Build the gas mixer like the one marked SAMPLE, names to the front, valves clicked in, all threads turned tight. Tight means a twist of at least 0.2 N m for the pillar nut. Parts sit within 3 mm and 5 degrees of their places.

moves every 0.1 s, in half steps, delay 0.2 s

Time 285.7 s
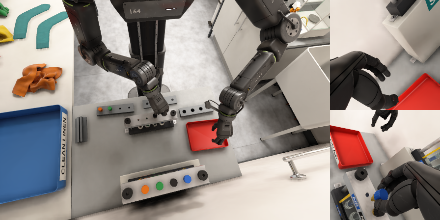C569 R509660307499600500566501425013t512525604i520552605m505551606r492536547l482535543e432638364 L568665283500600500496500600034t513484604i520437606m506437605r491466555l482467550e609596363

hold
Rt501513496i498494498m500493497
hold
hold
hold
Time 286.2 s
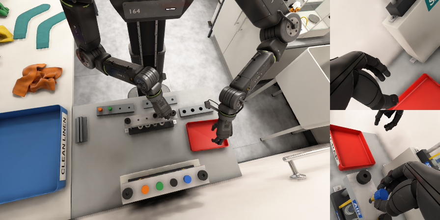C569 R511665306500600500567500426013t512525604i520552605m505551605r492536547l482535543e431637359 L567665283500600500496500600034t513484604i520437606m506437605r491466555l482467550e609596364

hold
hold
R496500503
hold
R496500503
R496498503
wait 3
R498500502498500500500
R498502502496500501500
R497506505
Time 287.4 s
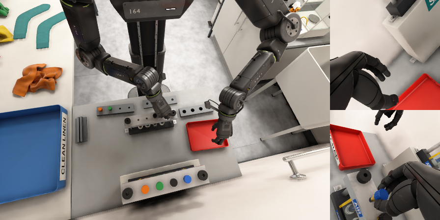C569 R511665306500600500567500426014t512525604i520552605m505551605r492536547l482535543e431637359 L568665283500600500496500600034t513484604i520437606m506437605r491466555l482467550e609596364

R496510503496500499500
R496512503
R498514502
R498514502500500500500
Rt502515496i499493498
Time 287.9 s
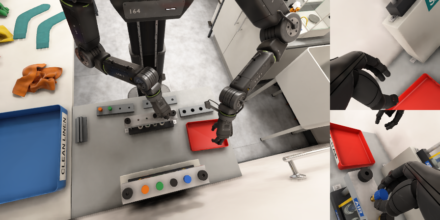C569 R511667306500600498567498426014t512525604i520552605m505551605r492536547l482535543e430637360 L568665283500600500496500600034t513484604i520437606m506437605r491466555l482467550e609596364

R498508502t502517495i499492498m500492497
Rt502519494i499491497m500491496
Rt502519493
hold
Ri498491497
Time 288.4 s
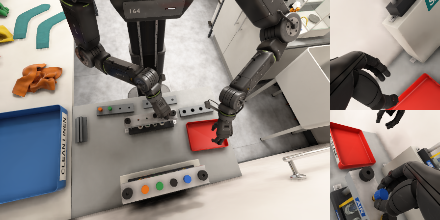C569 R511668306500600498567498426013t512525604i520552605m505550605r492536547l482535543e430637361 L567665283500600500496500600034t513484604i520437606m506437605r491466555l482467550e609596363

Rt503526489i497488495m499487494
R496504503t504528488i497486494m499486493
R498510502
R498514502
R498520502
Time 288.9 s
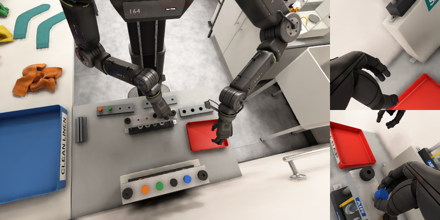C569 R511668306500600498567498426012t513526604i519552605m505550605r492536547l482535543e430637361 L568665283500600500496500600034t513484604i520437606m506437605r491466555l482467550e609596363

R496524503
R496528501
R496528501t504529487i498488496
R498524502
R496522503
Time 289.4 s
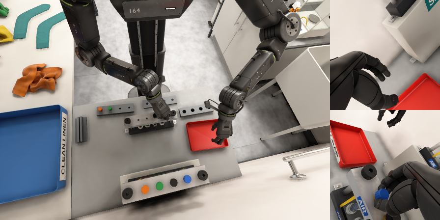C569 R511670306500600497567498426012t513526604i519551604m505550604r492536547l482535543e430637361 L567665283500600500496500600034t513484604i520437606m506437605r491466555l482467550e609596363

R496516503
R496504503
R498498502
R498498502
hold
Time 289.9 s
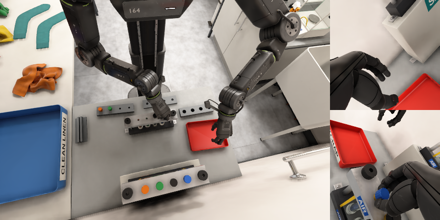C569 R511670306500600498567498426012t513526604i519552605m505550605r492536547l482535543e430637361 L567665283500600500496500600034t513484604i520437606m506437605r491466555l482467550e609596363

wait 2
R498498502t502523491i499489496m499488495
R498496502t501509498i500496499m500495499
R498494502t500499500i500501500m501500500
R498488502t500499500m501501500
R496472503t500499500i499502500m500502500
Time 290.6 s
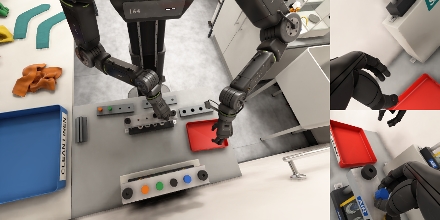C569 R511670306500600498567499426013t513526604i520552605m504551605r492536547l482535543e430637361 L568665283500600500496500600034t513484604i520437606m506437605r491466555l482467550e609596364

R492456503t500498500i499502500m500502499
R467448509500502500500t500495500i500505500m500505499r500500501l500500501
R436452517500504500500t500492500i500509500m500509499r500500503l500499503
R401470526500508500500t500494500i501506500m500507500r500499503
R377492532500508500500r500498505l501498504
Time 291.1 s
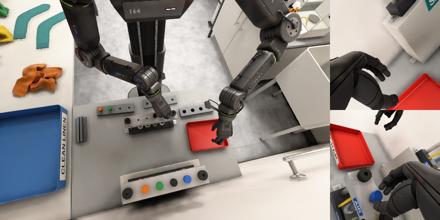C569 R510664307500600498567499426021t513522605i519556605m505555605r492536547l482535543e430637361 L568665283500600500496500600034t513484604i520437606m506437605r491466555l482467550e609596364

R366508535502508500500r500499504l500500503
R362520536502508500500
R361528534502508500500r500500502l500500501
R363538534500508502500l500500501
R367548533500508502500r500500502
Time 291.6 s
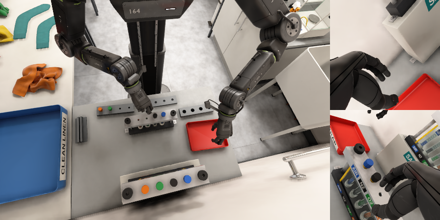C569 R487662312500600499563499423033t513517605i520562605m505562605r492534553l482534548e409631370 L567665283500600500496500600034t513484604i520437606m506437605r491466555l482467550e609596364

R372556534500508502500l500500501
R376564534502508500500l501499501
R377568532500508500500
R383570531500508500500
R389570530500506502500
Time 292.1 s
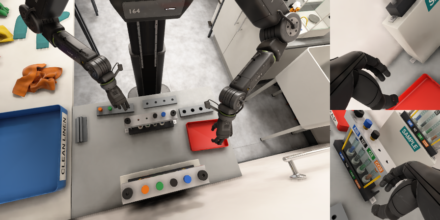C569 R461672319500600499559499419033t513516605i520562605m505562605r492534555l482533549e387613381 L567665283500600500496500600034t513484604i520437606m506437605r491466555l482467550e609596363

R409572525500506502500
R430572520500506502500
R457564512
R479554507
R492536503500502500500
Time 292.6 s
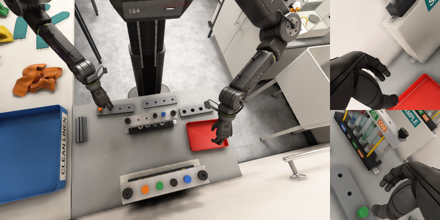C569 R440686324500600500555499416033t513516605i520562605m505562605r492534556l482533550e380603386 L567665283500600500496500600034t513484604i520437606m506437605r491466555l482467550e609596363

hold
hold
hold
hold
hold
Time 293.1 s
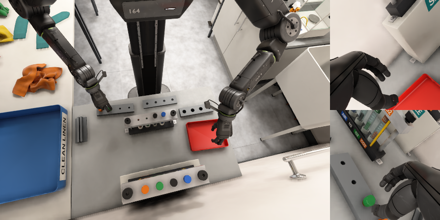C569 R437693324500600500554500416033t513516605i520562605m505562605r492534556l482533550e382606387 L567665283500600500496500600034t513484604i520437606m506437605r491466555l482467550e609596363

hold
R502498502
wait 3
R501516504t500503500i500497500m500498500
R501532504i500499500m500499500
R501546504t501509498i500496499m500496499r500500499l500500499
R500550502t500501500i500499500m500500501r500499500l500500501
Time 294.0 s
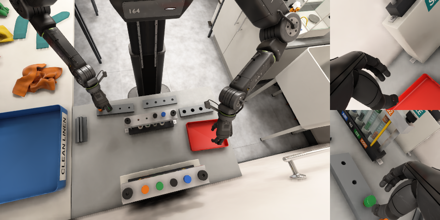C569 R437694324500600500554500416031t513518605i520561605m505561605r492534556l482533550e383606387 L567665283500600500496500600034t513484604i520437606m506437605r491466555l482467550e609596363

R500544502t500507499i500496500m500497500r500500499l500500499
R500534500t499498501i500499501m500499501r499500500l500500501
R500520502t500504499i500498499m500497499
Rt500497501i500501500m499500500r500500501
Ri500501500m500501500
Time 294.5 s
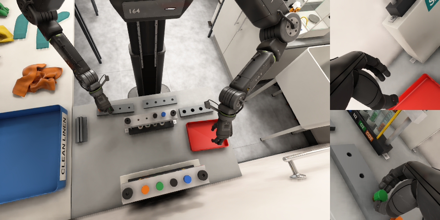C569 R438703324500600500554500416022t513523604i520558606m505558605r492534555l482533550e387611387 L567665283500600500496500600034t513484604i520437606m506437605r491466555l482467550e609596363

R498500502
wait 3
Rt500504500i500497500m500497500
Rt500506500i500495500m500495500
Rt500506500i500495500m500495500
Rt500506500i500495500m500495500
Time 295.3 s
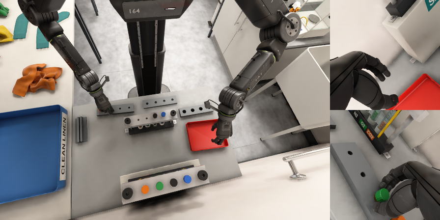C569 R437704325500600500554500416024t513521605i520558605m505558605r492534556l482533550e387612386 L567665283500600500496500600034t513484604i520437606m506437605r491466555l482467550e609596363

Rt500501500i500495500m500500499
Rt500506498i500498499m500498499
Rt501514495i499496498m500494497r500500498l500500498
Rt502519493i498493497m500492497
R500496502t502514496i499493498r500500497l501500498
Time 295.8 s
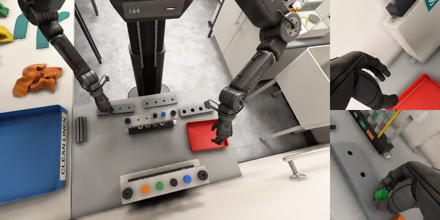C569 R437704325500600500554500416016t512525605i520553606m505554605r492534556l482533550e387612386 L567665283500600500496500600034t513484604i520437606m506437605r491466555l482467550e609596363

R500478502t502513496l501501498
R502456500i499492498r500500498
R514428496t502515495r500500498l500500498
R529408488r500500498l500500498
R553398478r500500498
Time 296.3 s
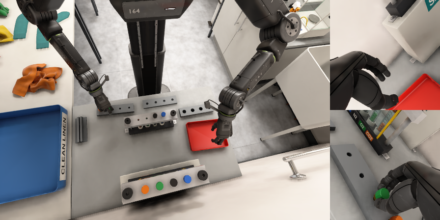C569 R437701325500600500554500416014t513527604i521553605m506554605r492534553l483533547e386610387 L567665283500600500496500600034t513484604i520437606m506437605r491466555l482467550e609596363

R576396469t502517494i498491497m499491497r500500498l500500498e496504472
R592400463t502519493r500500498e511526462
R600402462r500500498l500501498e524542456
R603406459502500500500r500501498e542560454
R607412458m500491496
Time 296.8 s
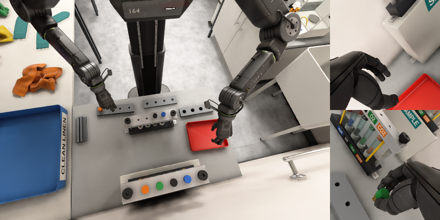C569 R448682320500600500554500416013t513527604i520553605m505554605r492534549l482533544e384608384 L567665283500600500496500600034t513484604i520437606m506437605r491466555l482467550e609596363

R613422456
R617432453
R620442451r499501499l500501500
R619454453
R605476459
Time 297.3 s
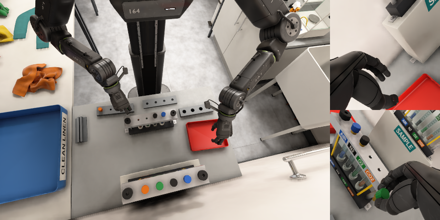C569 R470666311500600501553501415013t513527604i520553605m505554605r492535548l482534543e396623374 L567665283500600500496500600034t513484604i520437606m506437605r491466555l482467550e609596363

R586498466
R557518478
R531530490
R510528499
hold
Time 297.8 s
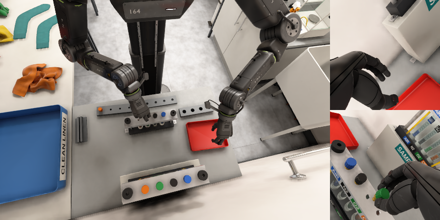C569 R490662302500600501553501415013t513527604i520553605m505554605r491535547l482535543e416634363 L568665283500600500496500600034t513484604i520437606m506437605r491466555l482467550e609596363

hold
hold
hold
hold
hold
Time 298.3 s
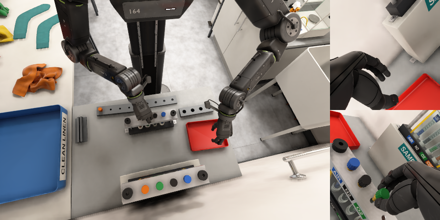C569 R492665302500600501554501416013t513527604i520553605m505554605r491535547l482535543e418634363 L567665283500600500496500600034t513484604i520437606m506437605r491466555l482467550e609596364

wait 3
R496500501498500500500
R496500503496500499500
R495502505493500497500
R495502507493500495500
R497504505493500495500t503518493i498490496r500501500
R497508505
R498512502
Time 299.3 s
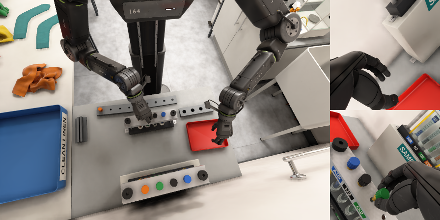C569 R491666302501600498554498416013t513527604i520553605m505554605r491535547l482535543e416634365 L567665283500600500496500600034t513484604i520437606m506437605r491466555l482467550e609596364

R498514502
R498514502
hold
R498508502
hold
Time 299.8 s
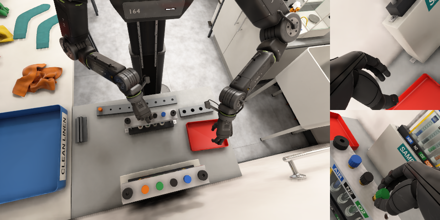C569 R491668302503600496554495416013t513527604i520553605m505553605r491536547l482535543e416634366 L567665283500600500496500600034t513484604i520437606m506437605r491466555l482467550e609596363

hold
hold
R498504502
R498508500t504526489i498487495m499488495
R498514500t504528488i498486495
R498518500m499487495
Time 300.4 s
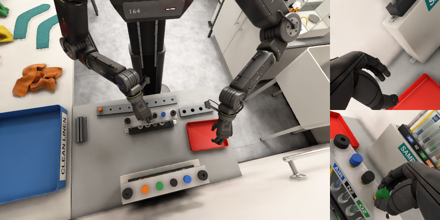C569 R491669302503600496553495416013t513527604i520553605m505553605r491536547l482535543e416634366 L567665283500600500496500600034t513484604i520437606m506437605r491466555l482467550e609596363

R498522502
R498526502
R498526500
R496524501t503528487m501488494
R496524501
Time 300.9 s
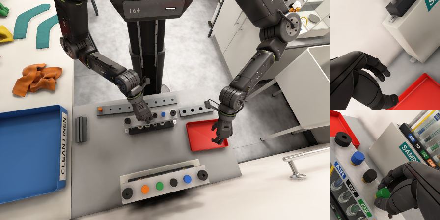C569 R491670302503600496554495416012t513528604i520552605m504553605r491536547l482535543e416634367 L567665283500600500496500600034t513484604i520437606m506437605r491466555l482467550e609596363

hold
R498510500
R498500500
R498498500
hold
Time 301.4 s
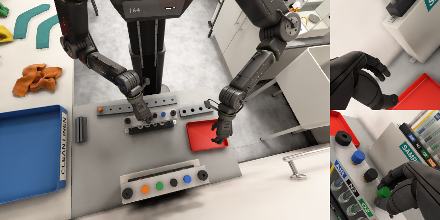C569 R491671302503600495553494416012t514529604i521552605m505553604r491536547l482535543e416634367 L567665283500600500496500600034t513484604i520437606m506437605r491466555l482467550e609596363

hold
R498500502
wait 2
R498498502t501515495i498493498m499493498
R498496502t501500500i500499500m500499500
R498494500t500499500i500501500m500501500
R498490500t500499500i500501500m501501500
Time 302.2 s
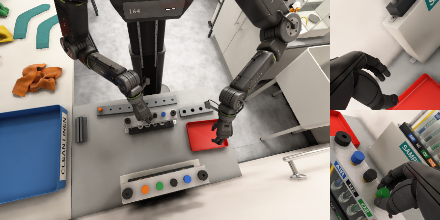C569 R491670302503600496553495416012t514528604i521553605m505553604r491536547l482535543e416634367 L567665283500600500496500600034t513484604i520437606m506437605r491466555l482467550e609596363

R498474502t500499499i500502499m500502499
R495460505t500498500i500502500m500503500
R473450510t499490500i500509500m500509500r500498502l500498502
R446450518t499491500i499507500r500498503l500499502
R413468527502500502500t499494500i499504500m500504500r500499506l500498504
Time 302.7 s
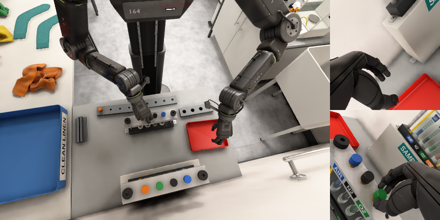C569 R491667302503600496553495416019t514525604i521556605m505557604r491536547l482535543e416634366 L567665283500600500496500600034t513484604i520437606m506437605r491466555l482467550e609596364

R390488534t499498500m500499500r500499505l500500503
R374506538l500500502
R370518541502500502500r500500502l501500501
R372528540r500500502l500500501
R376538538l500500501
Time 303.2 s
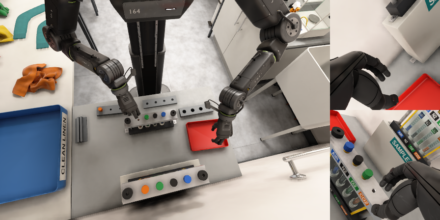C569 R475662307502600497553496415033t513517605i520562605m506562605r492534554l481534547e400625371 L567665283500600500496500600034t513484604i520437606m506437605r491466555l482467550e609596364

R378548538502500502500l500500501
R382556537
R384562537503500504500l501500501
R388568536
R394570533
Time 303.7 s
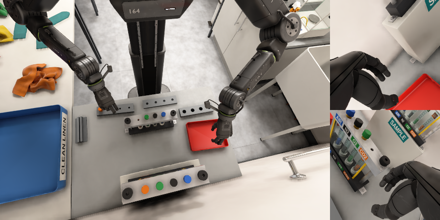C569 R450669314502600498553498415033t513516605i520562605m506562605r492534555l482533549e380605380 L567665283500600500496500600034t513484604i520437606m506437605r491466555l482467550e609596363

R401570530l500499501
R419570526500500502500
R440568519
R465562511
R483552506500500502500
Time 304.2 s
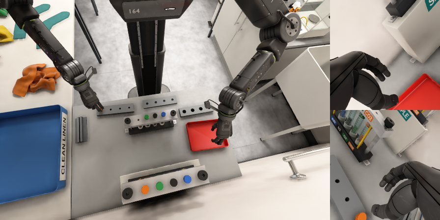C569 R429683321501600499554499416033t513516605i520562605m506562605r492534556l482533550e375595384 L567665283500600500496500600034t513484604i520437606m506437605r491466555l482467550e609596363

R495534505
hold
hold
hold
hold
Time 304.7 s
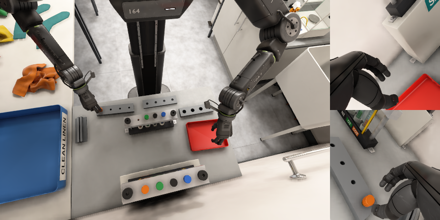C569 R424693322500600500554500416033t513516605i520562605m506562605r492534556l482533550e377599384 L567665283500600500496500600034t513484604i520437606m506437605r491466555l482467550e609596363

hold
hold
hold
R502498502
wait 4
Re505506509
Re516514524
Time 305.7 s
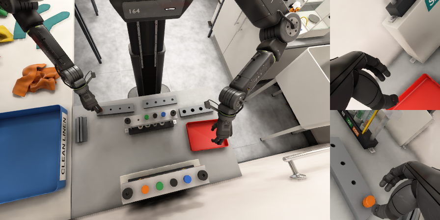C569 R425693322500600500554500416033t513516605i520562605m506562605r492534556l482533550e377599384 L567665283500600500496500600034t513484604i520437606m506437605r491466555l482467550e609596363

Re526524541
R500500502e538532551
Re547538560
Re560544564
Re574550568
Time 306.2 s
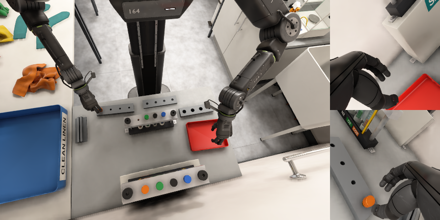C569 R425693322500600500554500416033t513516605i520562605m506562605r492534556l482533550e380602389 L567665283500600500496500600034t513484604i520437606m506437605r491466555l482467550e609596363

Re593558572
Re613564569
Re632570562
Re640568547
Re609550527
